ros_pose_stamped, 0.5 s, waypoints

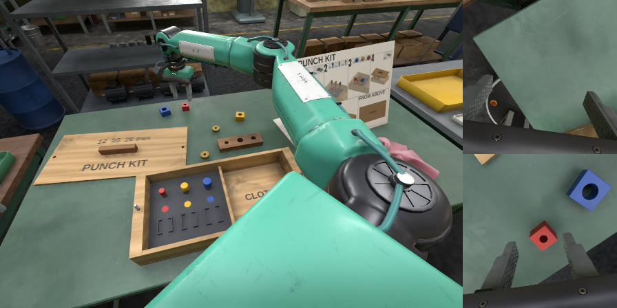R 763 -398 871, -2 1 -100, 87 49 -1, 54. L 519 205 978, -1 0 -100, 40 -92 0, 110. Base. Head -44 49. Camera 113 -54 1327, 47 -45 -75, -69 -73 0
right_pose: {position: {x: 0.7628, y: -0.3984, z: 0.8707}, orientation: {x: -0.503, y: -0.864, z: 0.000, w: 0.009}}
right_gripper: {position: 0.0542}
left_pose: {position: {x: 0.5187, y: 0.2050, z: 0.9779}, orientation: {x: -0.979, y: -0.204, z: 0.003, w: 0.001}}
left_gripper: {position: 0.1100}
base: {forward: 0.0000, left: 0.0000, turn_left: 0.000}
head: {pan: -0.759, tilt: 0.851}

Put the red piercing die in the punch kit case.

right_pose: {position: {x: 0.7772, y: -0.4094, z: 0.8687}, orientation: {x: -0.506, y: -0.863, z: -0.002, w: 0.004}}
right_gripper: {position: 0.0572}
left_pose: {position: {x: 0.5185, y: 0.2054, z: 0.9779}, orientation: {x: -0.979, y: -0.204, z: 0.003, w: 0.001}}
base: {forward: 0.0001, left: 0.0000, turn_left: 0.000}
head: {pan: -0.757, tilt: 0.850}
